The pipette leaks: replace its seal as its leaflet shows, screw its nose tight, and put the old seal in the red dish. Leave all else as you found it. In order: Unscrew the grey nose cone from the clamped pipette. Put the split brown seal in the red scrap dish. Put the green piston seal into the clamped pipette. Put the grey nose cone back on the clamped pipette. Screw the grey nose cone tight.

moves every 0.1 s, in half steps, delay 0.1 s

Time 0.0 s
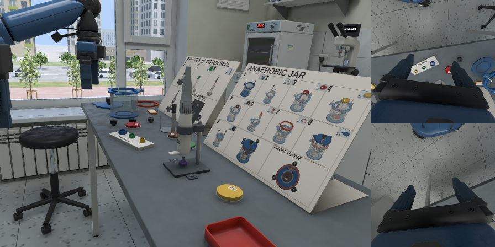C516 R431533335500600500488500599094e361499306 L427533458500600500488500599094e359495421

hold
B502501501
B505504502
B511508503
B516512505
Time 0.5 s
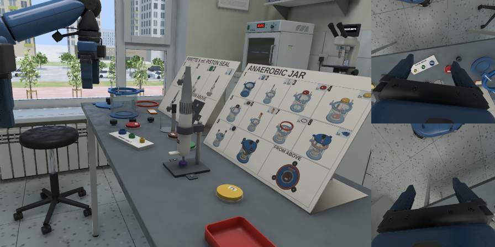C516 R432533336500600500488500599094e362499307 L427533459500600500488500599094e359495422

B521515508
B525518509
B529521510
B531523511
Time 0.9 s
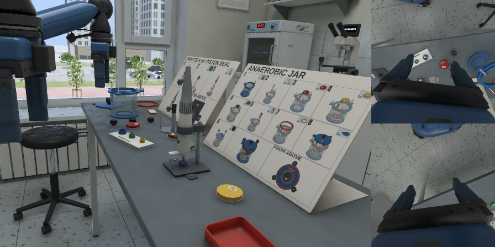C516 R442533348500600500485500599094e371499316 L434533471500600500485500599094e366495431

B533524512
B535525512
B535526512
B534525512
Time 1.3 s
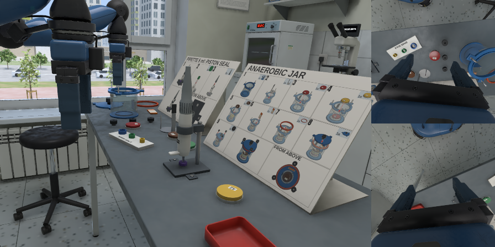C516 R456533365500600500482500598094e385499330 L443533488500600500482500598094e376495445

B533524512
B531523511
B528521510
B524518509
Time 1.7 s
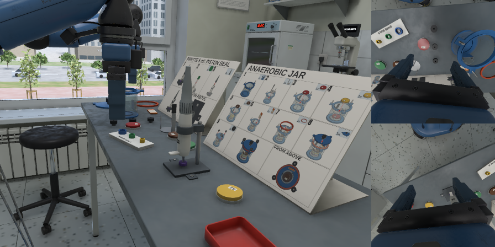C516 R468533383500600500478500598094e399499345 L451533505500600500478500598094e386495460

B520514508
B516511505
B511507503
B505504502
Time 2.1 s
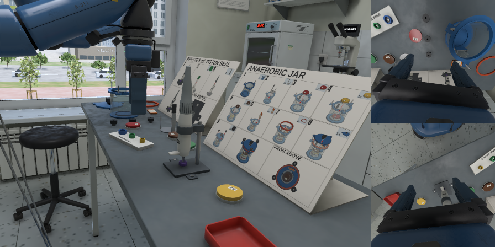C516 R475533393500600500476500597094e408499355 L455533515500600500476500597094e392495469

hold
hold
hold
hold
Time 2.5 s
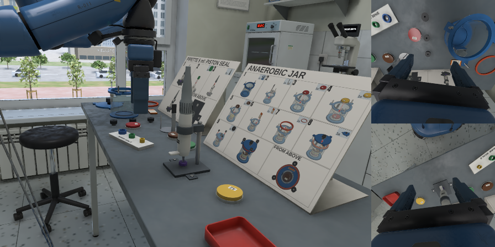C516 R475533393500600500476500597094e409499356 L455533515500600500476500597094e392495470

hold
R517498490 L508498485500514500462
R533494476 L514492466500528500500
R554490459 L523484443500532500500
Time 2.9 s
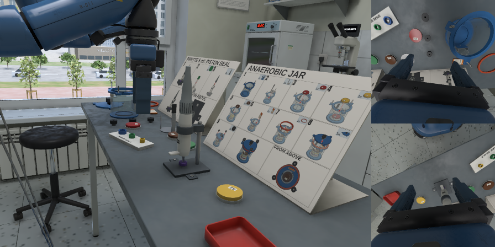C516 R478533392500600500476500597094e409498356 L456533513500600500483500599094e392495470

R568488445 L531478424500532498500
R579486438 L536478413502532496500
R585486435 L542478410503532494500
R587486435 L542478410503532492500
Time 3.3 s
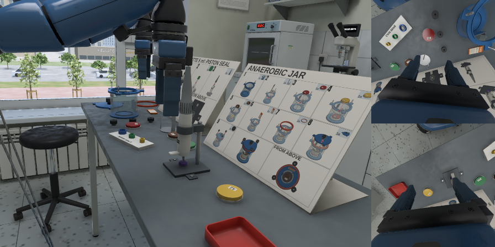C516 R494530380500600500476500597094e419496357 L464528496502600501508498600057e393495465

R585486437 L539476409501532492500
R585484437 L539476409501532494500
R585484437 L539476409501532494500
R581486440 L541476408499532494500
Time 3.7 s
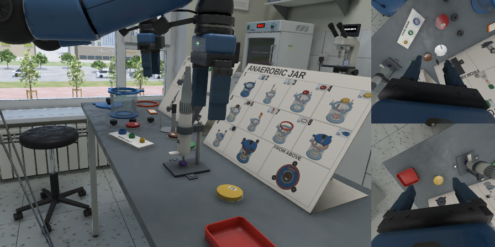C516 R513527366499600500476500597094e435490354 L473523476508600502532495595056e396495459

R574486445 L541476406499532494500
R555490457 L539478407500532496500
R537492471 L539476409500532496500
R517494488 L537476409500530496500
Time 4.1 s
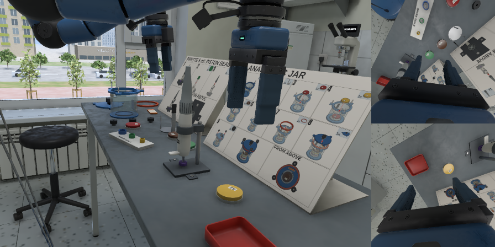C516 R527525355499600500476500597094e448481351 L483518455512599500555493584056e402493454

L537476409502532498500
R498500502 L537476407502532500500
L537476407500532504500
L537476409501532506500
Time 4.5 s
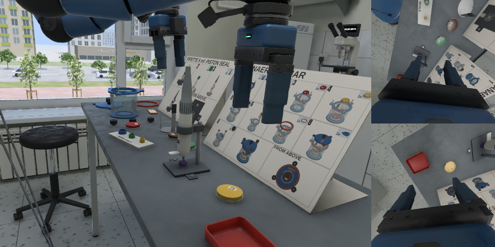C516 R529524355500600500476500597094e450480350 L491513434512599499573492568056e411489446

L535476409503532506500
L534478413503532508500
L529480424503528510500
L520484445503518508500
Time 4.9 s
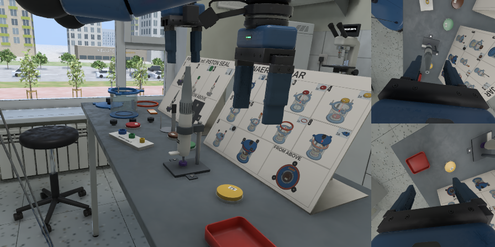C516 R529525354500600500476500597094e450480350 L500508415505600499588496548056e423479437

L512490466501508506500
L506494483
hold
hold
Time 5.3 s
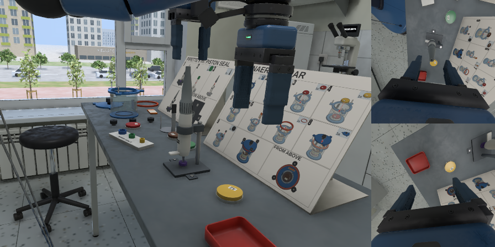C516 R529525354500600500476500597094e450480350 L502506408501600500591499542056e429473432

L500500500
hold
L500498498
hold
hold
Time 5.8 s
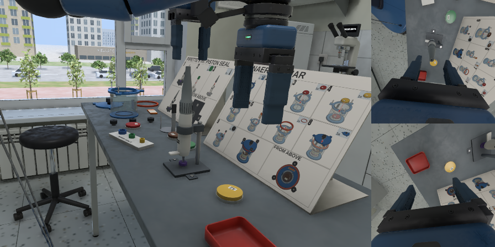C516 R529524355500600500476500597094e450480350 L502506408502600499590499543056e429473432

hold
L498516500500514500500
L498536498500526502500
L496558497502530502500
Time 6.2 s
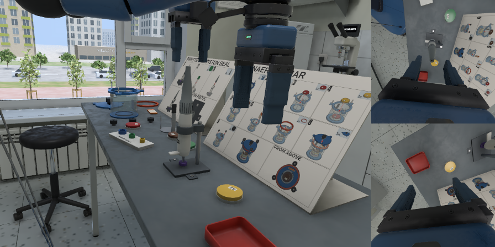C516 R529524355500600500476500597094e450480350 L502509408501600499593499536056e429473432

L496574497502530500500
L498576498500530500500
L500566500500530500500
L498548500500520500500
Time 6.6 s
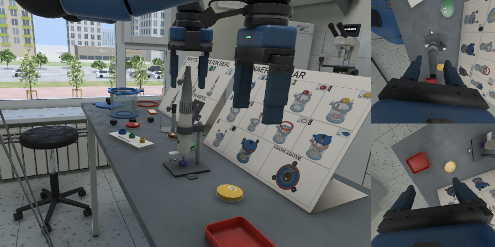C516 R529524355500600500476500597094e450480350 L502524407500600500599500513056e426475432

L498530500500510500500
L500514500
L500502500500502500500
hold
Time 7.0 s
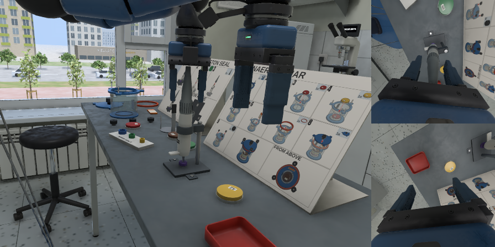C516 R529524355500600500476500597094e450480350 L502531408500600500600500506056e426476432

L500498500500500500460
L498500500500500500460
L498500500500500500460
hold
L500498500500500500460
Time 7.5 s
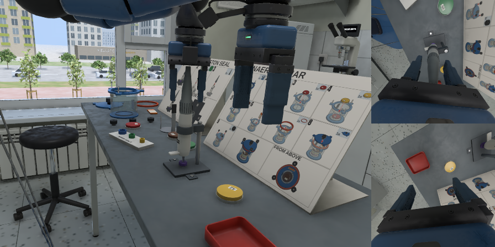C516 R529524355500600500476500597094e450480350 L501530408500600500600500505048e426476432

L500498500500500500467
hold
hold
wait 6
L500496500500454500500
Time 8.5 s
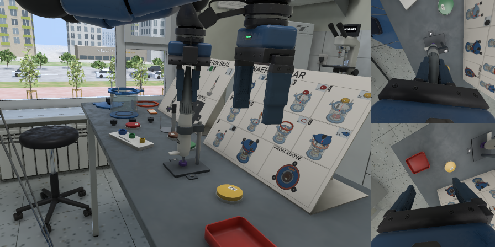C516 R529524355500600500476500597094e450480350 L502530408500600500600500505024e426476432

L500496500500408500500
L498496500500394500500
L498496500500392500500
L498498500500392500500
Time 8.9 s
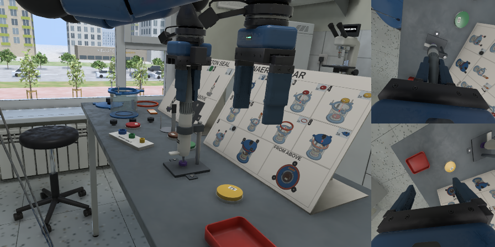C516 R529525355500600500476500597094e450480350 L502530408500600500576500565024e426476432

L498498500500392500500
L498498498500392500500
L498498498500392500500
L498498498500392500500
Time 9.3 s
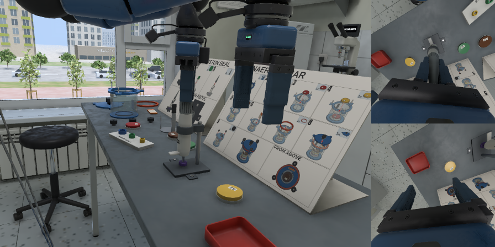C516 R529525355500600500476500597094e450480350 L502530408500600500503500600024e426476432

L498498498500392500500
L498498498500394500500
L498498498500394500500
L498498498500392500500
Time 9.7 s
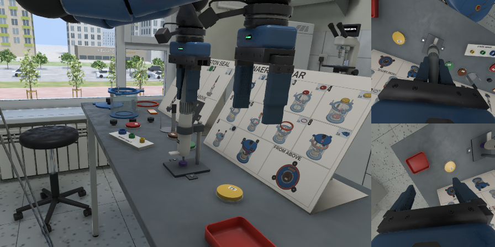C516 R529525355500600500476500597094e450480350 L502530408500600500429500570024e426476432

L498498498500392500500
L498498498500394500500
L498498498500394500500
L500498496500392500500
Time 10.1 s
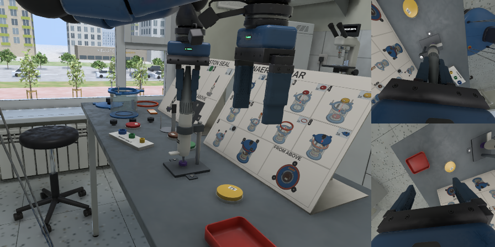C516 R529525355500600500476500597094e450480350 L502530408500600500400500496024e425476432

L500498496500392500500
L500498498500392500500
L500498498500400500511
L500498498500438500500
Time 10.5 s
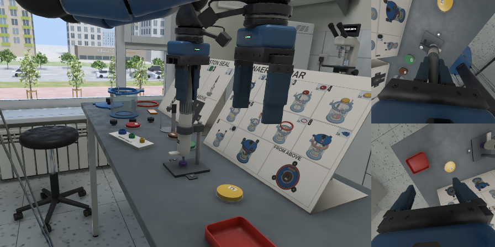C516 R529524355500600500476500597094e450480350 L501530408500600500435500424024e426476432

hold
hold
L500500498500500500500
hold
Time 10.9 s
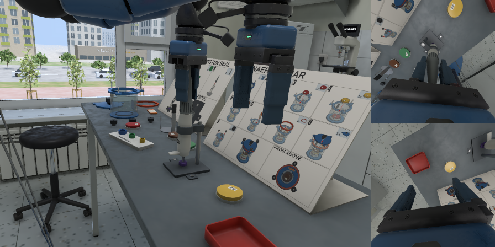C516 R529524354500600500476500597094e450480350 L501530407500600500450500414035e426476432

L498500502500502500500
L498498502500516500500
L498498502500536500500
L500498500500566500500
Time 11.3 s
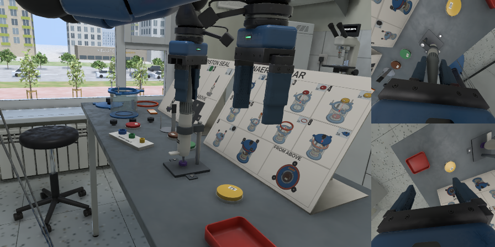C516 R529524355500600500476500597094e450480350 L501530408500600500442500418035e425476432

L500498500500592500500
L500498500500604500500
L498500500500606500500
L498500500500606500500
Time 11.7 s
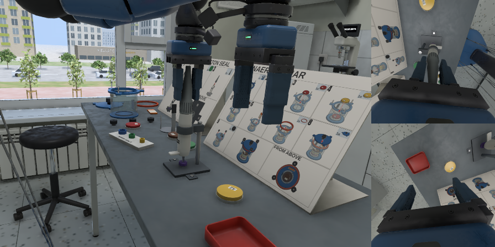C516 R529524355500600500476500597094e450480350 L501530408500600500403500475035e425476432

L500498500500604500500
L500498500500604500500
L500500500500606500500
L500500500500606500500
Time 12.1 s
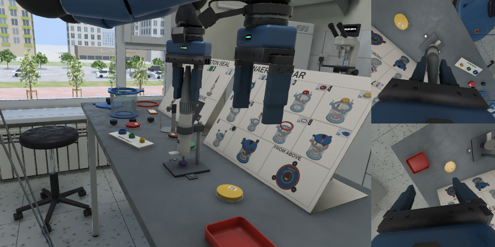C516 R529524355500600500476500597094e450480350 L501530408500600500415500552035e425476432

L500498500500606500500
L500498500500606500500
L498500500500604500500
L498500500500604500500
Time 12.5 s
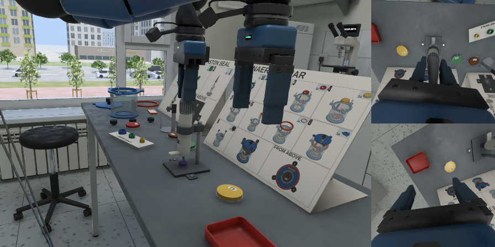C516 R529524355500600500476500597094e450480350 L501530408500600500480500598035e425476432

L500500500500606500500
L500498500500606500500
L500498500500604500500
L500500500500604500500
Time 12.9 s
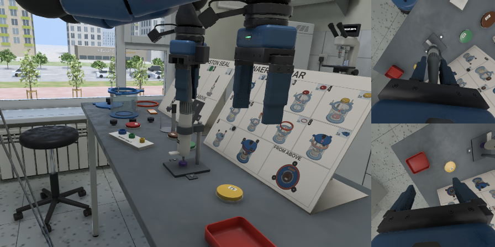C516 R529524355500600500476500597094e450480350 L501530408500600500557500582035e425476433

L500500500502606500500
L498498500502606500500
L498498500500604500500
L500500500500604500500
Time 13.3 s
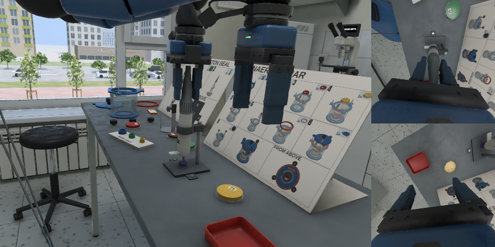C516 R529524355500600500476500597094e450480350 L501530408500600500599500516035e426476432

L500500500500606500500
L500500500500606500500
L500500500500606500500
L500500500500606500500
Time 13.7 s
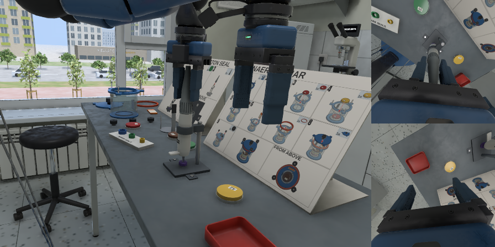C516 R529524355500600500476500597094e450480350 L501530408500600500580500439035e426476432

L498498500500598500500
L498498500500560500500
hold
hold
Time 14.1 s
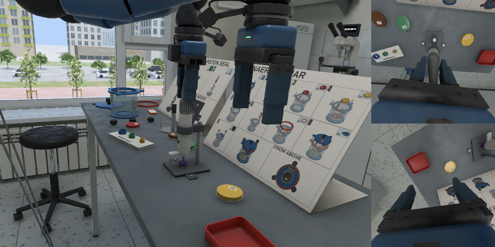C516 R529524355500600500476500597094e450480350 L501530408500600500534500406035e425476432

L500500500500500500465
hold
hold
hold
hold
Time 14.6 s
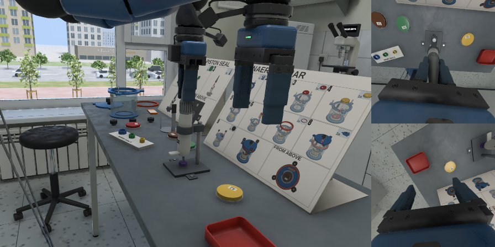C516 R529524355500600500476500597094e450480350 L501530408500600500534500406024e426476432

hold
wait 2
L500498500500454500500
L500498500500408500500
L500498500500392500500
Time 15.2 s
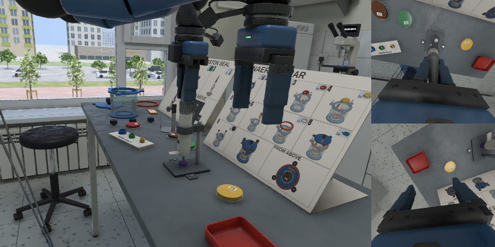C516 R529524355500600500476500597094e450480350 L501530408500600500556500417024e426476432

L500498500500392500500
L498498500500392500500
L498498502500392500500
L498500502500392500500
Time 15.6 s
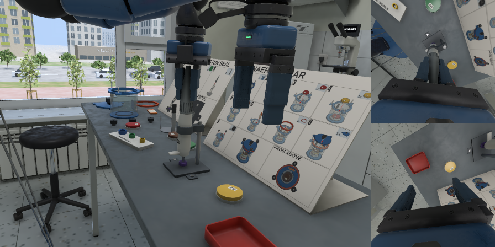C516 R529525354500600500476500597094e450480350 L501530407500600500599500485024e426476432

L498500502500390500500
L498500502500390500500
L498500500500392500500
L498500500500392500500
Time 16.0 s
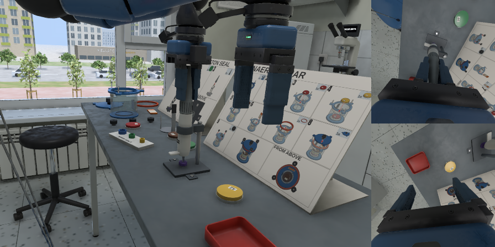C516 R529525354500600500476500597094e450480350 L502530408500600500577500563024e426476432

L496500500500392500500
L496500500500392500500
L496500500500392502500
L496500500500392502500
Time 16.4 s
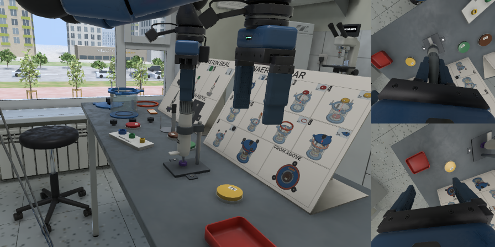C516 R529525355500600500476500597094e450480350 L502530408500600500505500600024e425476433

L496500500500392502500
L496500500500392502500
L496500500500392502500
L496500498500392500500
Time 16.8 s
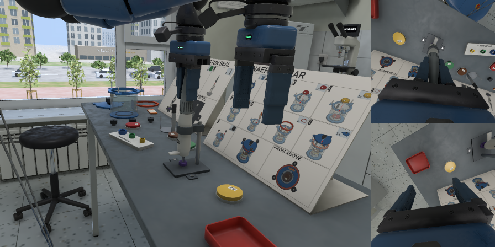C516 R529525355500600500476500597094e450480350 L502530408500600500430500571024e426476432

L496500498500392500500
L498500498500392500500
L498500498500392500500
L498500498500392500500
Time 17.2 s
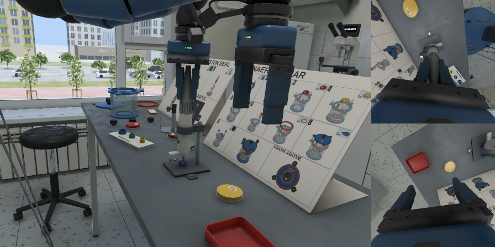C516 R529524355500600500476500597094e450480350 L501530408500600500400500496024e426476432

L498500498500392500500
L498500498500392500500
L498500498500398500511
L500502498500438500500
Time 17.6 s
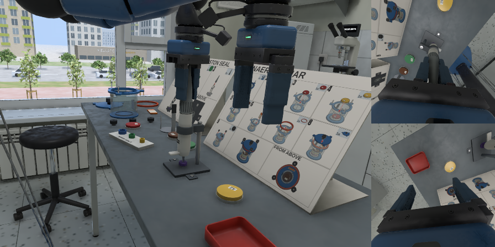C516 R529525355500600500476500597094e450480350 L501530408500600500435500424024e426476432

L500502498500478500500
hold
L500500500
hold
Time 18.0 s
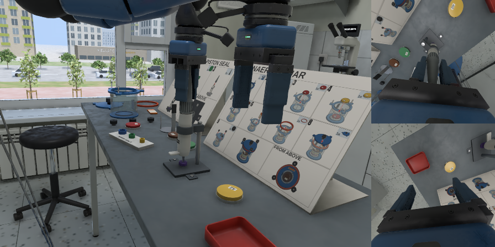C516 R529524355500600500476500597094e450480350 L501530408500600500450500413035e426476432

L500498502500504500500
L500498502500518500500
L498496500500536500500
L498498500500566500500
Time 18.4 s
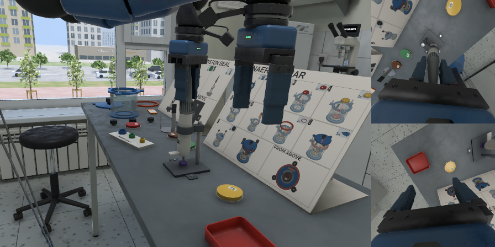C516 R529524355500600500476500597094e450480350 L501530408500600500442500418035e426476432

L500500500498592500500
L500500500498602500500
L500498500500606500500
L500498500500606500500
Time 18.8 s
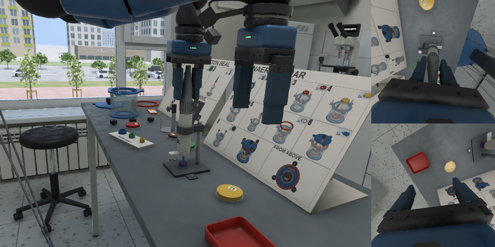C516 R529524355500600500476500597094e450480350 L501530408500600500403500474035e426476433

L500498500500606500500
L500500500500604500500
L500500500500604500500
L500500500500606500500
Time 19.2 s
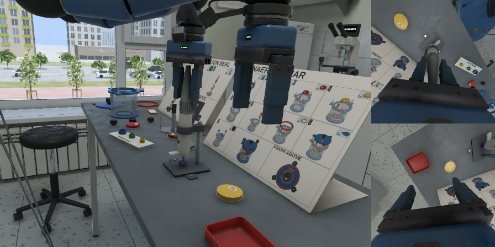C516 R529524355500600500476500597094e450480350 L501530408500600500415500552035e426476432

L498500500500606500500
L498500500500604500500
L500498500500604500500
L500498500500606500500
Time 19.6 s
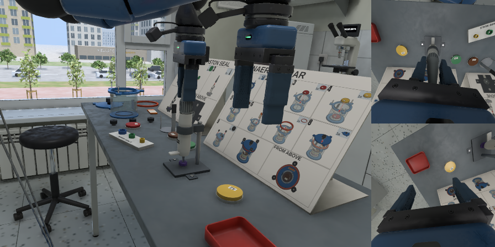C516 R529524355500600500476500597094e450480350 L501530408500600500479500598035e425476432

L500498500500606500500
L498500500500606500500
L500500500500604500500
L500500500500604500500
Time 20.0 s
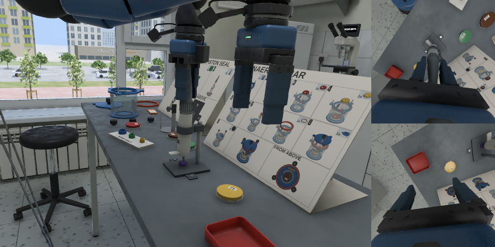C516 R529524355500600500476500597094e450480350 L501530408500600500557500582035e425476433

L500498500500606500500
L498498500500606500500
L500500500500606500500
L500500500500604500500
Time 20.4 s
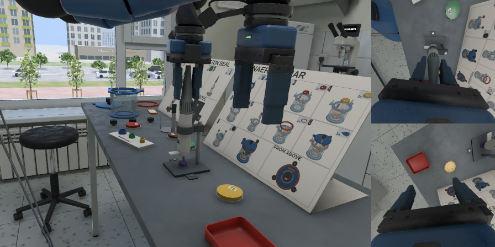C516 R529524355500600500476500597094e450480350 L501529408500600500599500516035e425476433

L500498500500604500500
L498498500500606500500
L498500500500606500500
L500500500500606500500
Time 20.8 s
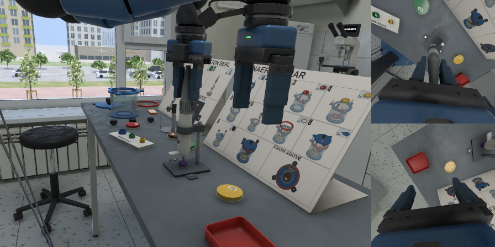C516 R529524355500600500476500597094e450480350 L501529408500600500580500439035e426476433

L500500500500598500500
L500500500500560500500
hold
hold
